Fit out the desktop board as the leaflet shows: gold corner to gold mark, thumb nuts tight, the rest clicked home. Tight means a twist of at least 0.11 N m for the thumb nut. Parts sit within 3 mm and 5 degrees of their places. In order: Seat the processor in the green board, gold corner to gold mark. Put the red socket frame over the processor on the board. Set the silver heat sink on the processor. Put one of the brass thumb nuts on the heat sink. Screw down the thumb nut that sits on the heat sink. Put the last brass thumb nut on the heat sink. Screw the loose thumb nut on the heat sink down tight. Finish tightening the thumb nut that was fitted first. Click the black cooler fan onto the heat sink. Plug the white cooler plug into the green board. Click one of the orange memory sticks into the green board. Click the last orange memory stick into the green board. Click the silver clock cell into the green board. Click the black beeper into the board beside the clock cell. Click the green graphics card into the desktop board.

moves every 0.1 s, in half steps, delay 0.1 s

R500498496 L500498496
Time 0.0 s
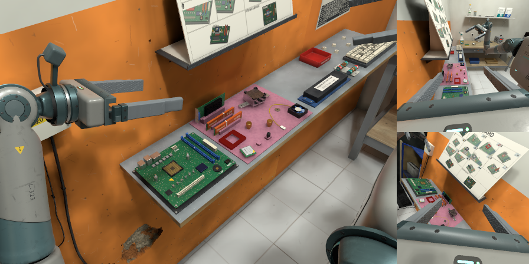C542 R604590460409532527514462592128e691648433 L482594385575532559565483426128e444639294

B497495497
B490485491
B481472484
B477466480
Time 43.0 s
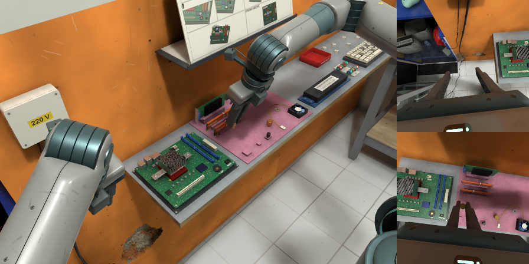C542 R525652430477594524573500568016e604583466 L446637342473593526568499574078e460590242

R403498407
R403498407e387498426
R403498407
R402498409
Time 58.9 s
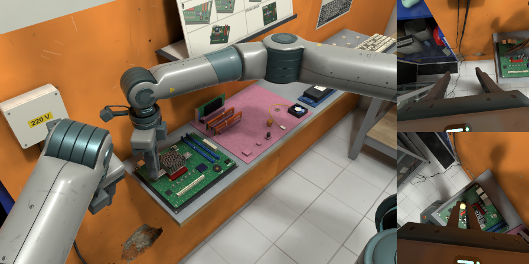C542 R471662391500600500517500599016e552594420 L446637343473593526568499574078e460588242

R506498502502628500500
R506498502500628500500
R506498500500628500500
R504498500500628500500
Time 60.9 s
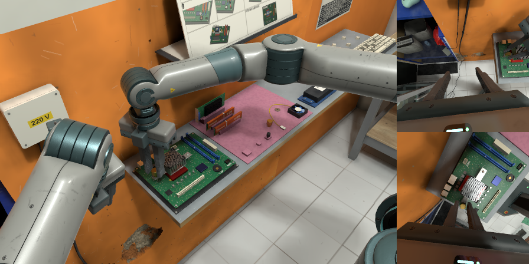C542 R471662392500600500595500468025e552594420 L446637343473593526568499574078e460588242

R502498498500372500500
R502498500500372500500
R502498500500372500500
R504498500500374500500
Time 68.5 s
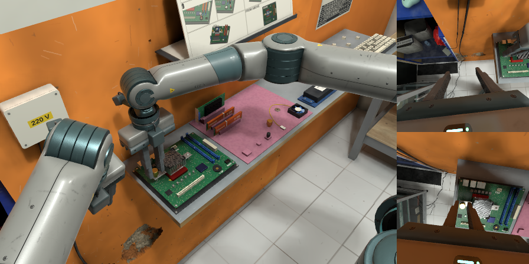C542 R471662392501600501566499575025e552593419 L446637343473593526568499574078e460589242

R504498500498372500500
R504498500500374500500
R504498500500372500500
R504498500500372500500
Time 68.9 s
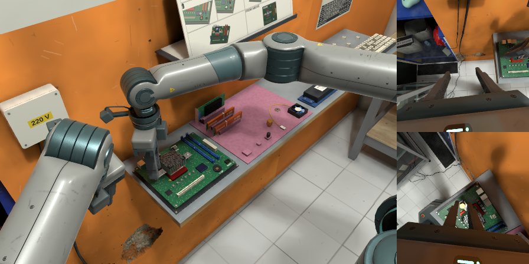C542 R471662392500600500494500600025e552593420 L446637343473593526568499574078e460589242

R504498500500372500500
R502498500500374500500
R502498500500374500500
R502496498500372500500
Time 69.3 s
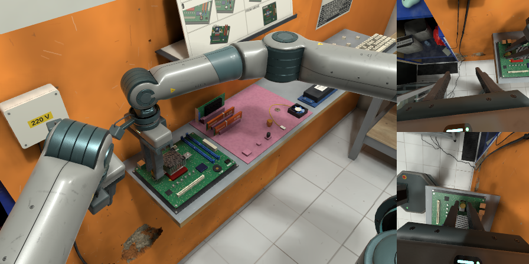C542 R471662392500600501425500566025e552593420 L446637343473593526568499574078e460589242

R504496500500372500500
R504496500500372500500
R504498500500372498500
R502498498500372498500
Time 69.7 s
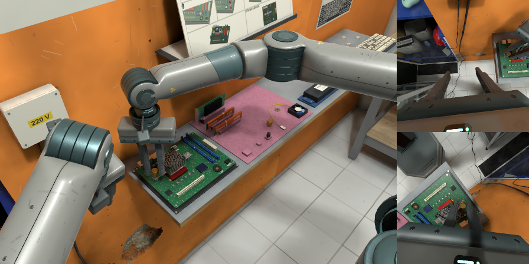C542 R471662392500600501400500494025e552592420 L446637343473593526568499574078e460589242

R502498498500374500500
R502498500498374500500
R504498500498372500500
R504498500500372500500
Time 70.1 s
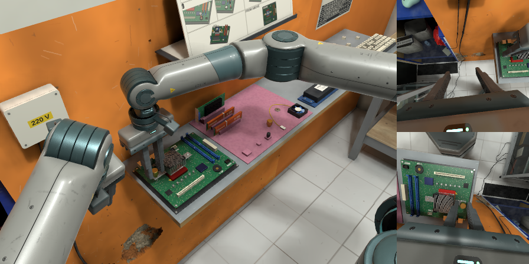C542 R471662392500600500433500426025e552592420 L446637342473593526568499574078e460589242

R504498498500372500500
R504496500500380500500
R504496500500416500500
R502498500500458500500
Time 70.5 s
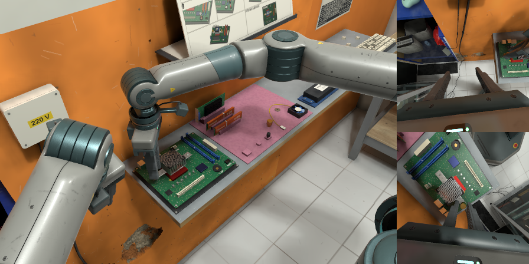C542 R471662392500600500504500400025e552592420 L446637343473593526568499574078e460589242

hold
hold
hold
R504496500500544500484
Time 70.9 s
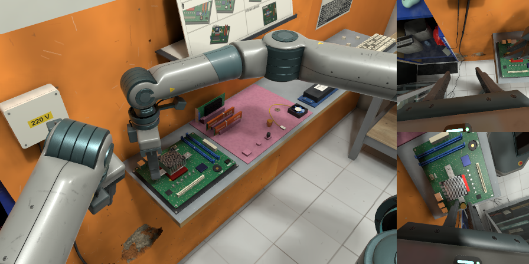C542 R471662392501600500523500403025e552592419 L446637343473593526568499574078e460589242

R504496500500586500500
R504496500502618500500e498508494
R504498502502626500500
R504498502502628500500
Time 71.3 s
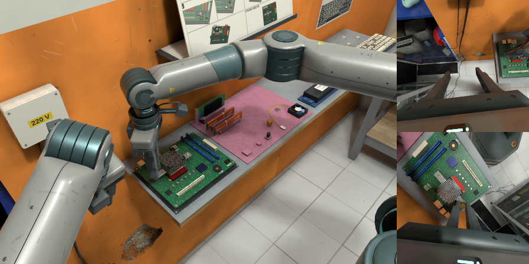C542 R471662391501600500483500402016e552592419 L446637342473593526568499574078e460589242

R504498502502628500500
R504498502502628500500
R504498502502628500500
R504498502502628500500
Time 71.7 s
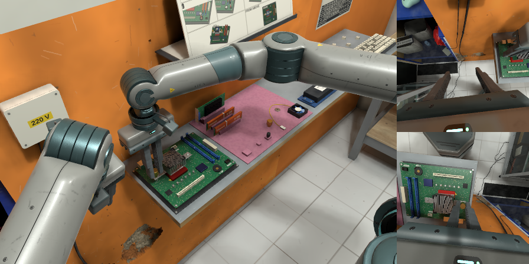C542 R471662391501600500424500435016e552593419 L446637343473593526568499574078e460590242

R504498502502628500500
R504498502502628500500
R504498502502626500500
R504498502502626500500
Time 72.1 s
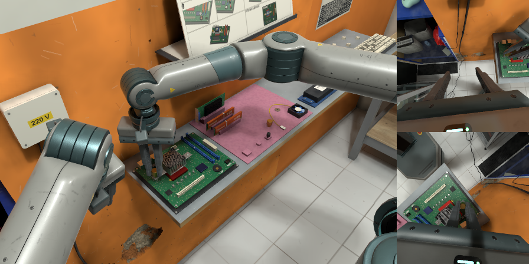C542 R471662391500600500401500517016e552593420 L446637343473593526568499574078e460590242

R504498502502628500500
R504498502502628500500e497510492
R504498502502628500500
R504498502502628500500
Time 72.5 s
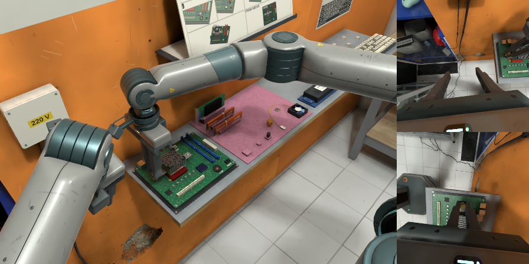C542 R471662391500600500442500581016e552593420 L446637342473593526568499574078e460589242

R504498502500628500500
R504498502502628500500
R504498502502626500500
R504498502502626500500
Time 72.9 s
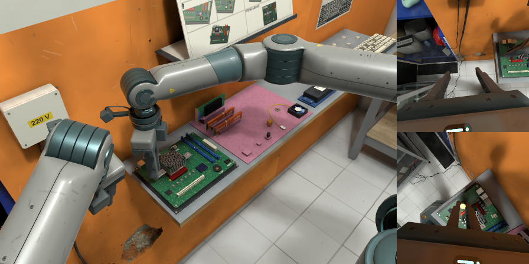C542 R471662391500600500516500599016e552594419 L446637342473593526568499574078e460588242

R504498502502628500500
R504498502502628500500
R504498502502628500500
R504498502502626500500
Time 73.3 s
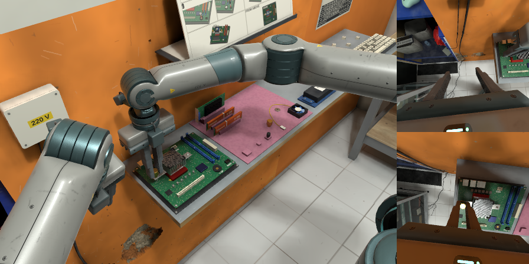C542 R471663391500600500581500559016e552594420 L446637342473593526568499574078e460588242

R504498502502626500500
R504498502502628500500
R504498502502628500500
R504498502500628500500
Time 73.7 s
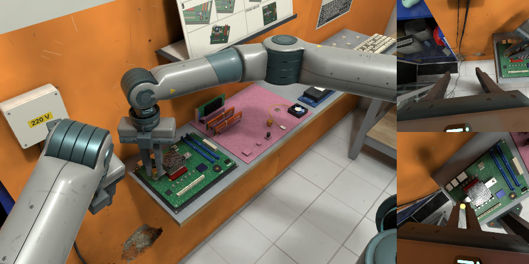C542 R471663391500600500599500485016e552595420 L446637342473593526568499574078e460588242

R504498502500620500500
R504498502500584500500
hold
R504498502500512500500
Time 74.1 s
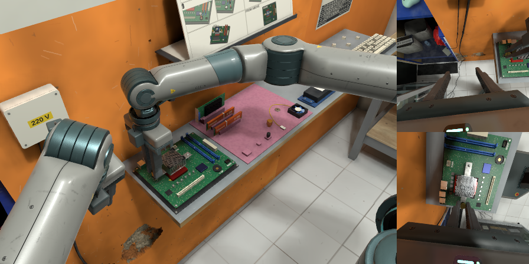C542 R471663391500600500565500424016e552595420 L446637342473593526568499574078e460588242

hold
hold
R504496502500500500510
R504496502500500500509
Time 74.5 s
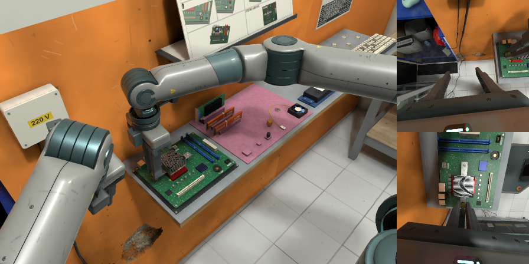C542 R471663391500600500561500421016e552595420 L446637342473593526568499574078e460588242

hold
hold
R502498496500492500500
R502498498500462500500
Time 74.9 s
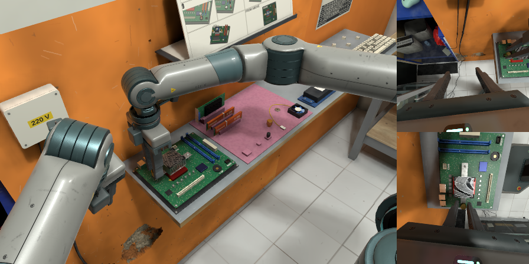C542 R471662392500600500560500420025e552595420 L446637343473593526568499574078e460588242

R502498498500428500500
R504498500500402500500
R504498500500394500500
R504498500500392500500
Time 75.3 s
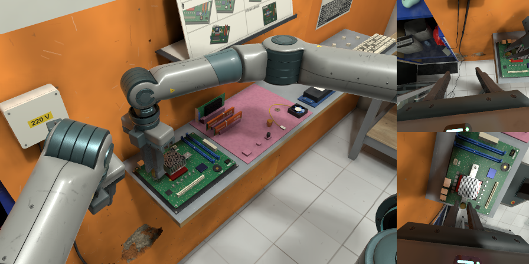C542 R471662392500600500584500446025e552595420 L446637343473593526568499574078e460588242

R502498500500392500500
R502498498500390500500
R504498498500390500500
R504498500500392500500
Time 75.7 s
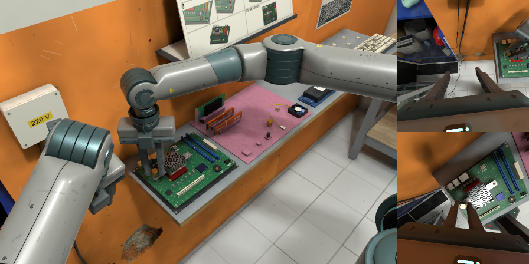C542 R471663392501600500600499510025e552594419 L446637343473593526568499574078e460588242

R504494500500398500500
R502476500500428502500
R508458499
R534456494506490506500
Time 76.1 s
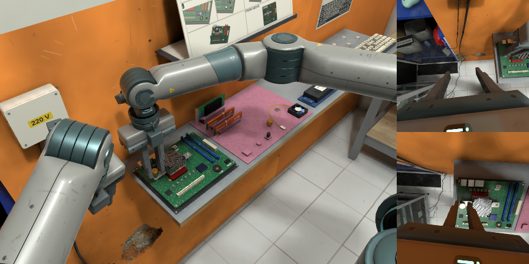C542 R471662392501600500579499561025e552593419 L446637343473593526568499574078e460588242

R569470495511500511500
R597486511517500515500
R614496536517500515500
R616502561519500517500
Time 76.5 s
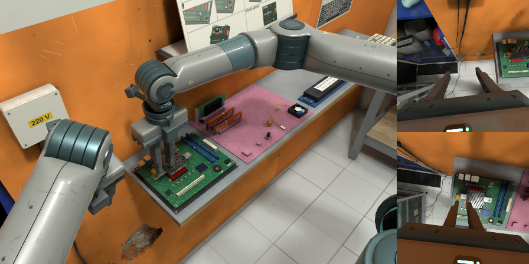C542 R480656391494600506573500568025e558589430 L446637342473593526568499574078e460588242

R613504574519502517500
R608506580519502517500
R608506582517500515500
R608506584511500509500
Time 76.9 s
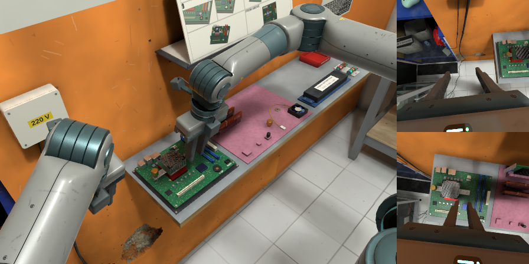C542 R499656403483597518573500568025e575587448 L446637343473593526568499574078e460588242

R608504584
R608506584
R608506584
R606506584
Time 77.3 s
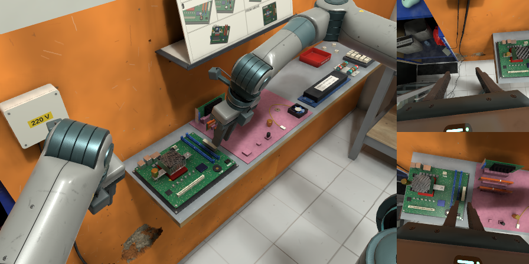C542 R518658418478595523573500569025e595587461 L446637343473593526568499574078e460588242

R606504584
R606504582
R608504582e638500532
R606504582e641496524
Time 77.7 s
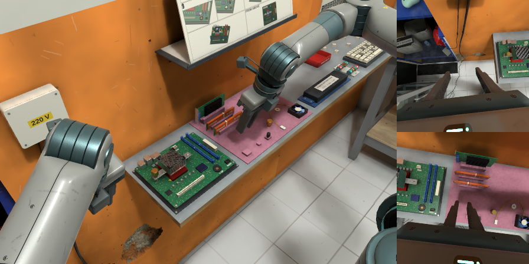C542 R536659434478595523573500569025e618589471 L446637343473593526568499574078e460588241

R603506580
R584514564
R561522547
R534520525
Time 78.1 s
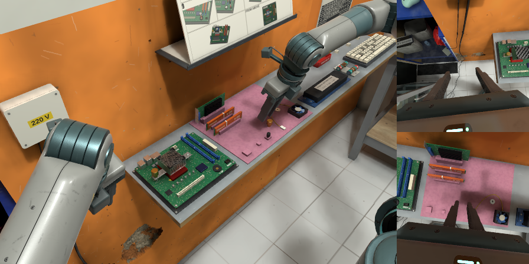C542 R554660448479595523573500568025e642589474 L446637343473593526568499574078e460590242

hold
R504502502
hold
hold
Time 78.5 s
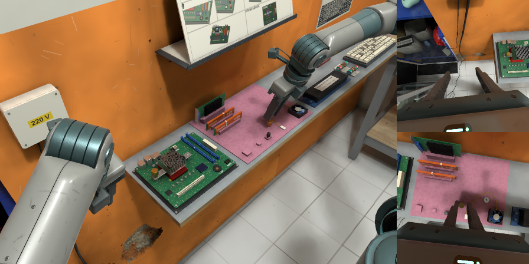C542 R558663451479595522573500569025e648591474 L446637343473593526568499574078e460590242

hold
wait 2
R500498498
hold
hold
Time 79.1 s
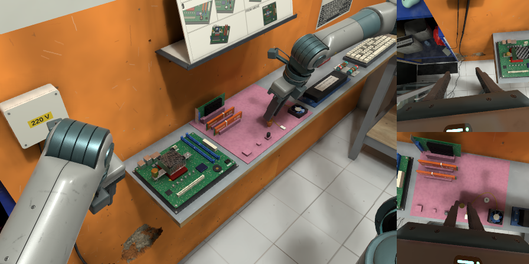C542 R558663451479595523573500568025e647591474 L446637343473593526568499574078e460590242

hold
R502510498502500500505
R502522498
R502530498
R502530498500500502500
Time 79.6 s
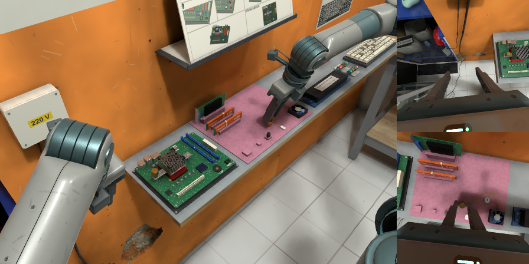C542 R557664451479595523573499568030e647592474 L446637343473593526568499574078e460590242

R502520498
hold
hold
hold
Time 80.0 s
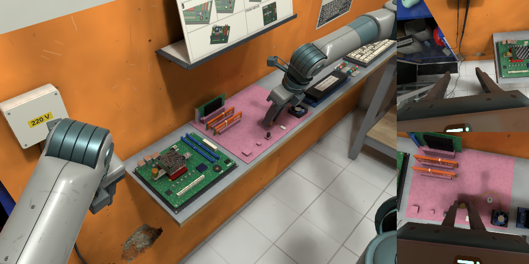C542 R557669451478595523573500568030e647595474 L446637343473593526568499574078e460590242

R502498500500500500479
hold
hold
hold
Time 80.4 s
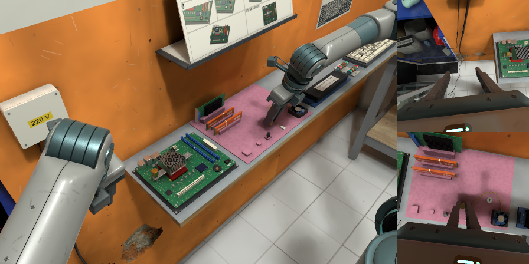C542 R557669451479595523573500568016e647595474 L446637343473593526568499574078e460590242

R502492498
R502480498
R491472491e484478501
R472470476
R451474460
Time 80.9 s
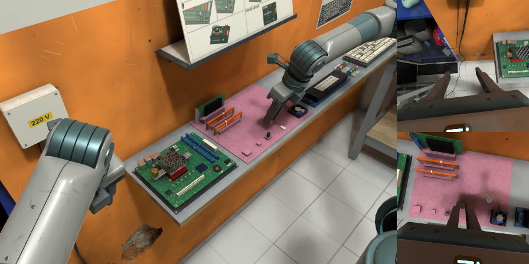C542 R556666450478595523573500568016e646593474 L446636343473593526568499574078e460590242

R438482449
R432484447
R430486445
R432486445e403494483
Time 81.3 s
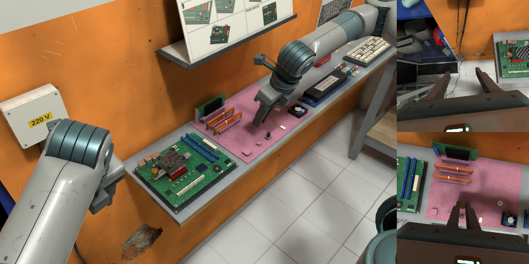C542 R545662441479595523573499568016e632591473 L446637343473593526567499574078e460589242

R432486445e405492479
R432486447e406492475
R432488447e408494471 Le500498504
R430486445
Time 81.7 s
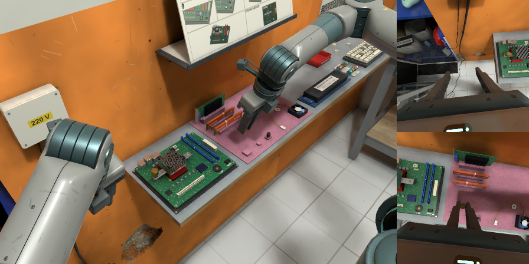C542 R534661433479595523573499568016e615590470 L446637343473593526568499574078e460589242

R432488445
R432486445
R432486447
R432488447
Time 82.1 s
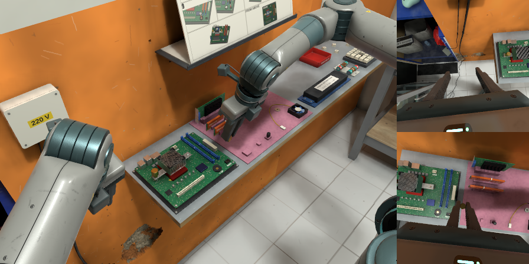C542 R520658422479595523573499568016e599589464 L446637343473593526567499574078e460589242

R432486447
R432486445e425488452
R432486447e426490448
R429488461502500502500
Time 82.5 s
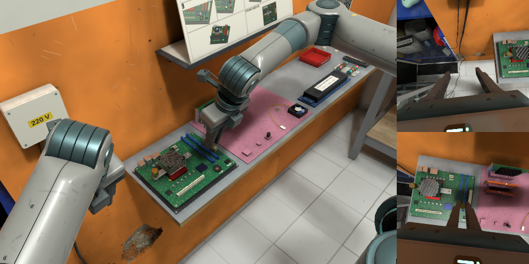C542 R508656412479595523573499568016e585588456 L446637343473593526568499574078e460589242

R425490485
R433498507
R448512522
R470520524
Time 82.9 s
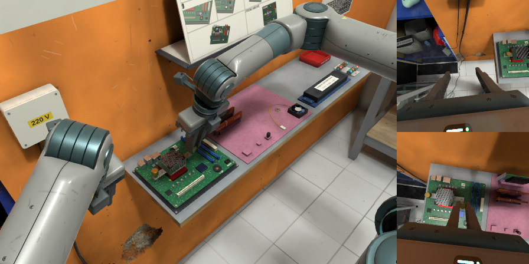C542 R495656409479595524573499568016e575587448 L446637342473593526568499574078e460588242

hold
hold
R502498500
hold
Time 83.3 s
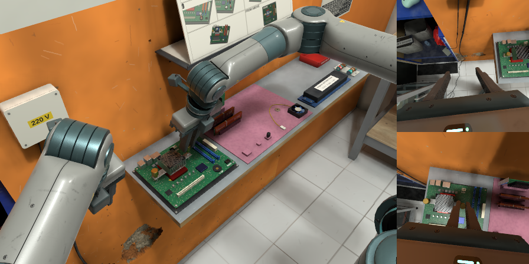C542 R492658412478595524573499568016e574589447 L446637343473593526568499574078e460588242

hold
R502504498
R502510498498500500500
R502514498
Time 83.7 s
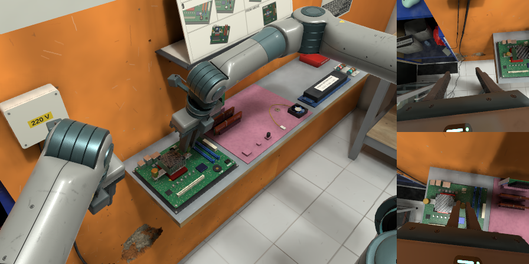C542 R492659412478595524573499568016e574589447 L446637343473593526568499574078e460588242

R502514498
hold
hold
hold
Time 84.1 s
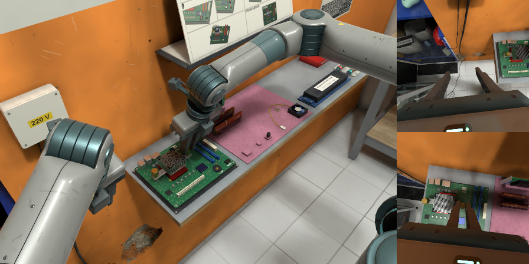C542 R492661412479595523573500568016e574591447 L446637343473593526568499574078e460588242

hold
R502500500500500502510
R502500500500500500509
R502500500500500500500
hold
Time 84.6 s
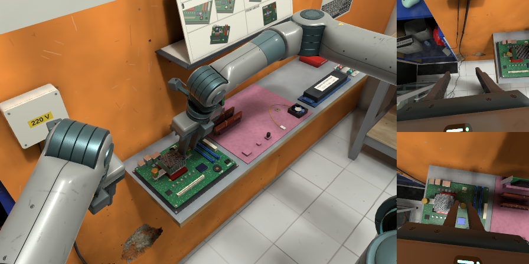C542 R492661412478595523573500568026e574591447 L446637343473593526568499574078e460589242

R504498500498500498500
R506498498495500492500
R506500498489500483500
R504500496486502477500
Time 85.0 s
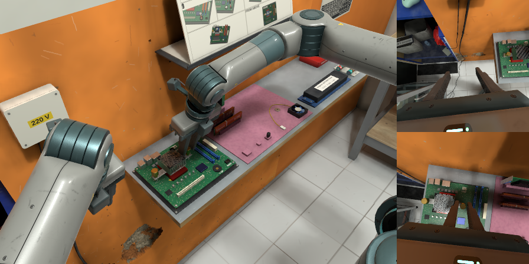C542 R492661412480595522573499568025e574591447 L446637342473593526568499574078e460588242

R504500496484502475500
R504500496487502479500
R504498496491478483500
R504498498497438486500
